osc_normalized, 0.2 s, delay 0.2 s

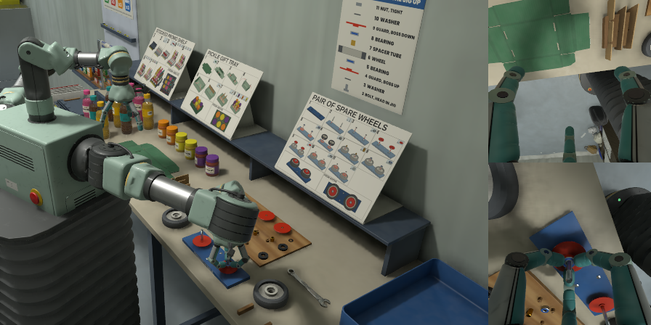R 261 -434 23, 0 0 -100, -14 99 0, 16, tips 0 -17 132, 13 8 132, -14 7 133. L 478 192 250, 0 0 -100, 0 -100 0, 142, tips 0 82 147, 71 -41 147, -71 -41 147. Base. Camera -640 -1026 923, 76 46 -46, 54 -84 4

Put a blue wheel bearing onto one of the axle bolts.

[0.000, 0.000, 0.000, 0.000, 0.000, 0.000, 0.99, 0.000, 0.000, 0.000, -0.003, -0.004, -0.007, 0.015, -0.005, -0.006, 0.000, 0.000, 0.000, 0.000, 0.000, 0.000, -1.00, 0.000, 0.000, 0.000, 0.000, 0.000, 0.000, 0.000, 0.000, 0.000, 0.000, 0.000, 0.000]
